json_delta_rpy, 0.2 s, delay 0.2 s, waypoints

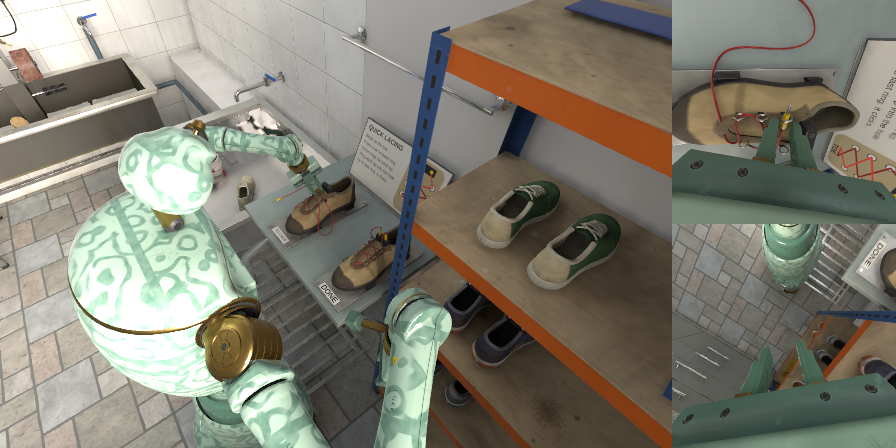R 236 -422 288, -12 12 -99, 71 71 0, 34. L 525 230 110, 35 -17 -92, 91 -18 38, 17. Base. Camera 29 -574 974, 39 54 -74, 80 -60 -2

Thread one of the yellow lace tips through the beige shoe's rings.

{"right": {"position": {"x": 0.7, "y": 0.5, "z": 0.4}, "rotation": {"roll": 0.1, "pitch": -0.3, "yaw": 0.7}}, "left": {"position": {"x": -1.2, "y": -0.9, "z": 0.2}, "rotation": {"roll": -0.2, "pitch": 0.3, "yaw": 0.0}, "grip": 0.14}, "base": {"forward": 0.4, "left": 0.5, "turn_left": 0.0}}
